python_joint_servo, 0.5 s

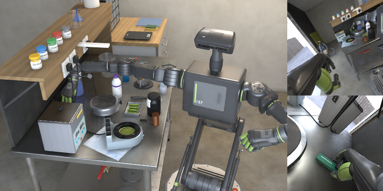R joints 113 102 -106 37 116 -76 -74, 212 -792 832, -2 -5 -100, 100 9 -2, 6, tips 11 34 125, 24 71 127, 5 38 93, -15 69 123, -21 38 54. L joints 64 55 -25 93 118 -97 -24, 421 249 1031, -14 -31 -94, -33 91 -25, 7, tips 18 -31 106, 18 -63 108, 6 -43 74, -10 -40 66, -22 -39 59. Torso joints 298. Base. Camera 1457 321 1873, -76 -39 -52, -44 90 -2
right.servo_j([1.967, 1.774, -1.858, 0.653, 2.019, -1.319, -1.294])
right.gripper.move(0.006)
right.move_thumb(0.011, 0.034, 0.125)
right.move_index(0.024, 0.071, 0.127)
right.move_middle(0.005, 0.038, 0.093)
right.move_ring(-0.015, 0.069, 0.123)
right.move_little(-0.021, 0.038, 0.054)
left.servo_j([1.114, 0.966, -0.430, 1.617, 2.060, -1.694, -0.419])
left.gripper.move(0.007)
left.move_thumb(0.018, -0.031, 0.106)
left.move_index(0.018, -0.063, 0.108)
left.move_middle(0.006, -0.043, 0.074)
left.move_ring(-0.010, -0.040, 0.066)
left.move_little(-0.022, -0.039, 0.059)
torso.move(0.298)
base.move(0.000, 0.000, 0.000)

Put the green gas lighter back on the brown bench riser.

right.servo_j([1.985, 1.771, -1.932, 0.639, 2.070, -1.293, -1.319])
right.gripper.move(0.000)
right.move_thumb(0.008, 0.052, 0.119)
right.move_index(0.022, 0.064, 0.126)
right.move_middle(0.005, 0.037, 0.091)
right.move_ring(-0.014, 0.059, 0.121)
left.move_thumb(0.017, -0.031, 0.107)
left.move_index(0.017, -0.063, 0.108)
left.move_middle(0.006, -0.043, 0.075)
left.move_ring(-0.010, -0.040, 0.067)
left.move_little(-0.021, -0.039, 0.060)
